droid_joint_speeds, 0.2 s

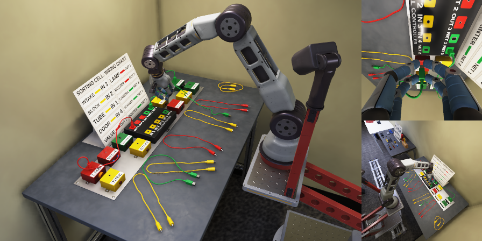R joints -3 30 95 -25 60 14, 876 -63 159, -2 -37 -93, 100 4 -4, 5, tips 18 -10 147, 18 11 146, -18 13 147, -18 -13 147. Torso joints 345. Base. Camera 270 1027 930, 35 -72 -60, -91 -42 -2

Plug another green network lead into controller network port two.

[-0.10, 0.21, -0.01, -0.27, -0.14, 0.49, 0.96, 0.000, 0.000, 0.000, 0.000, 0.000, 0.000, 0.000, 0.000, 0.000, 0.000, 0.000, 0.000, 0.000, 0.000, 0.000, 0.00]
